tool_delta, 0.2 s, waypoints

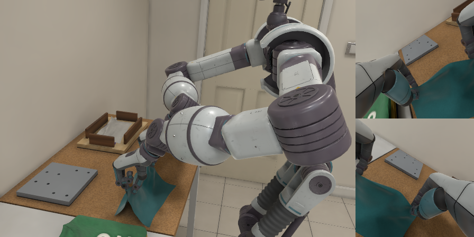R -69 605 1088, 0 100 -5, -97 1 24, 0, tips 21 51 154, 24 70 156, 9 56 78. L -118 604 902, 2 100 4, 97 -1 -24, 0, tips 22 -48 151, 25 -68 153, 9 -56 79. Base. Camera 697, 2 36 93, 100 -6 0

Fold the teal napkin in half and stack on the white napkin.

R476513455499500499500t501510496i502485495m500500500 L528488458500500499500t500498499i500502499m500500500 B499500500
